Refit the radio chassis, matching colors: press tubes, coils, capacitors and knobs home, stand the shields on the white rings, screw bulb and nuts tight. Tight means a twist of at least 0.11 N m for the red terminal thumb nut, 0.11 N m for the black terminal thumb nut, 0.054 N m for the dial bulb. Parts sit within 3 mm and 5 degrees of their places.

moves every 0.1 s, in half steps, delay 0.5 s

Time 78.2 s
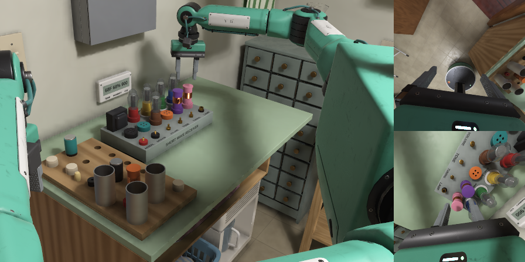C529 R496622566500600500401500487046e586566540 L436602364500600500515500599110e473565281

R480502424498538501500
R481504425500538500500
R483504427500538500500
R481504425500536500500
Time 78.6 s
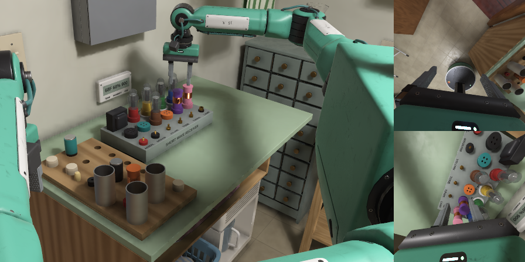C529 R491621548500600500400500508046e584566540 L436603364500600500515500599110e473565281

R481504425500536500500e466490496
R480504424498538501500e462486494
R480504424498538501500
R481504425500538500500
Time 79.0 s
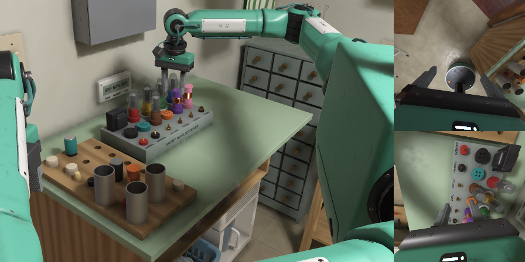C529 R486622532500600500407500536046e579565539 L436603364500600500515500599110e473565281

R480504427500536500500
R481504425500536500500
R483504427500538500500
R481504425500538500500
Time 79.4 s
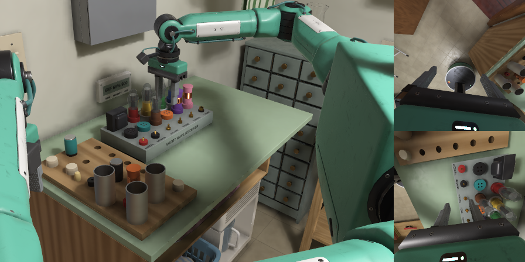C529 R482623516500600500420500560046e572563539 L436603364500600500515500599110e473565281

R480504427498536501500e445490482
R481504425498536501500e447486481
R481504425500538500500
R481506425500536500500
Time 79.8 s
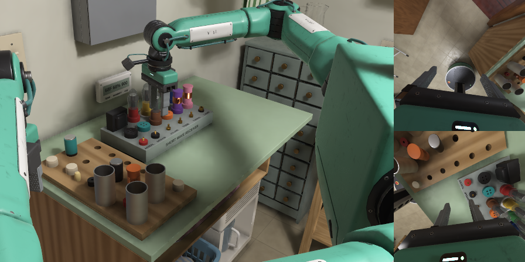C529 R477624500500600500440500580046e563561537 L436602364500600500515500599110e473565281

R479508422500530500500
R480514421500518500500
R480520424e436496464
R485530440
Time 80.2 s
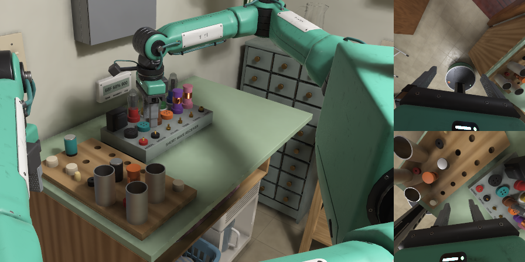C529 R473624484500600500464500593046e551559533 L436602364500600500515500599110e473565281

R492536461498500501500
R498532481
R502524496
R502514499
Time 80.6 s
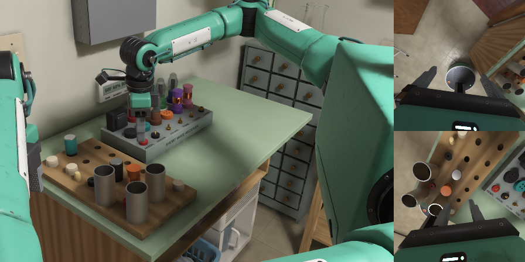C529 R468626467500600501485500599046e538559527 L436603364500600500515500599110e473565281

hold
R502500499
hold
hold
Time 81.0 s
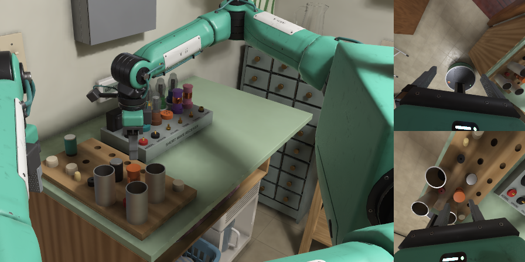C529 R465633458500600500485500599046e530560523 L436603364500600500515500599110e473565281

hold
R502522499
R502544499
R502554499
R502552499
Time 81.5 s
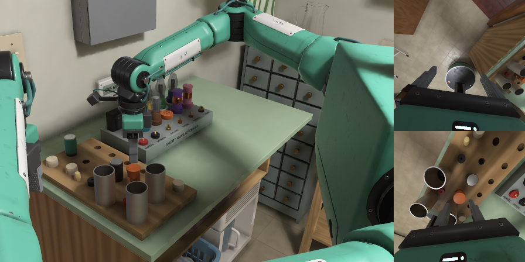C529 R465634458500600500485500599046e530561523 L436603364500600500515500599110e473565281

R504542499
R504526499
R502512499
hold
